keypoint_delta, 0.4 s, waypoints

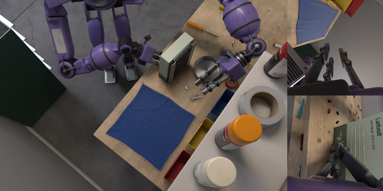R 83 1203 603, 81 58 -7, 44 -69 -57, 0. L 225 975 364, -76 41 -50, 26 -52 -81, 26. Camera 2139, -3 95 32, 100 3 0

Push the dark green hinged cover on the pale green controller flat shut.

R500501499499501504502495499 L500500499
